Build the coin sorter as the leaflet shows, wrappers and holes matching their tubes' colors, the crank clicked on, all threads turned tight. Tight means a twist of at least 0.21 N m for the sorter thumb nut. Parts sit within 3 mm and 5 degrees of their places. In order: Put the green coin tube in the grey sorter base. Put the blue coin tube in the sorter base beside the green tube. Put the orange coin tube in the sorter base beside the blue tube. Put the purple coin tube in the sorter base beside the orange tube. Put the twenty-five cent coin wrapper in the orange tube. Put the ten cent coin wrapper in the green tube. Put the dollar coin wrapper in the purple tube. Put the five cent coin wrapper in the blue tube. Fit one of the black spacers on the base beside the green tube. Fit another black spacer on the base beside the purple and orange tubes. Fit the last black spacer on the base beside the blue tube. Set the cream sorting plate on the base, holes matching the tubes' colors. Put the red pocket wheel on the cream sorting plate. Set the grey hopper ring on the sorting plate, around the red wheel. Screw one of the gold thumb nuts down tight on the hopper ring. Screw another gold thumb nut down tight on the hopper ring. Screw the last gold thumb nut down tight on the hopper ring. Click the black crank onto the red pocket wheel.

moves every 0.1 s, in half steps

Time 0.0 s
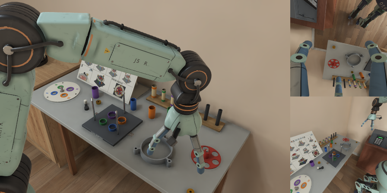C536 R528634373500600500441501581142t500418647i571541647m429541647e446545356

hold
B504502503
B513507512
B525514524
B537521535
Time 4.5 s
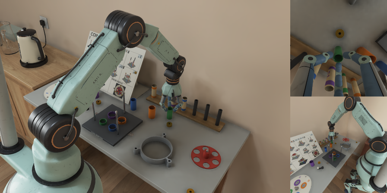C536 R533695495500600500412500548028t500476647i518510647m482510647e485577447

R502524498t500506500i495497500m505497500
Rt500506500i495497500m505497500
Rt500504499i495497498m505497498
Rt500509495i488493493m513493493
Rt500515492i481489488m520489487
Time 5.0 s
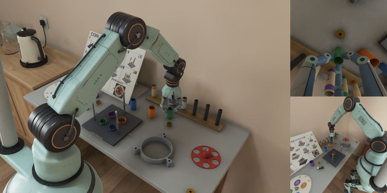C536 R533697495500600500412500548022t500479647i516509647m484509647e486578448

Rt500516492i480488487m521488487
R500496500
R500476500i480489488m519489488
R500450500
R496416500
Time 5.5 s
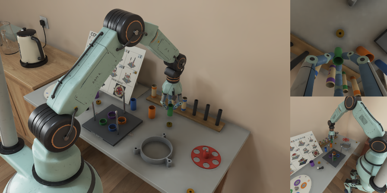C536 R533690495500600500412500548021t500479646i516509646m485509646e485575446

R488396499500502500500
R457404492500506500500
R419426486500508500500
R393460482498508500500
R378484478498510502500
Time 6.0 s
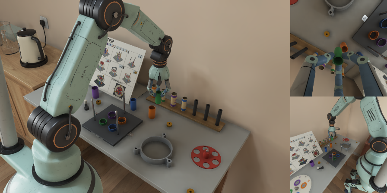C536 R517671492501600500415501552021t500479646i516509646m485509646e470559437

R376498478500512502500
R374498476500512502500
R374498476498512502500
R372500476498512502500
R374500478500512502500
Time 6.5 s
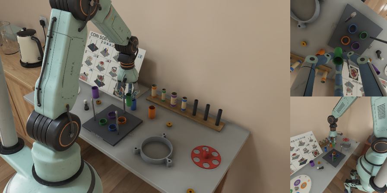C536 R480670485501600500422501563021t500479646i516509646m485509646e454549428

R378500478500510502500
R383510479500510502500
R393526480500510502500
R423550487500508502500i479490488m519488488
R448568493
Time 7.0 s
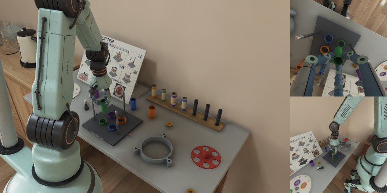C536 R454677480501600500428501569021t500479646i515509646m485509646e446546424

R474566498
R490554499
R498532498500500502500
hold
hold
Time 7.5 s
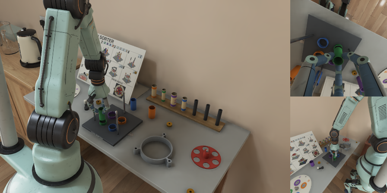C536 R451687480500600500428500569021t500479646i515509646m485508646e447550434

hold
R500512502
R502522504
R502524504
R502520502
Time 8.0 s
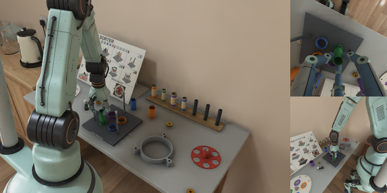C536 R452690480500600500428500569021t500479646i515509646m485508646e448552437

R500520500
R500520500
R500514500
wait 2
Rt500512495i485492492m515491492
Rt500504499i495497498m505497498
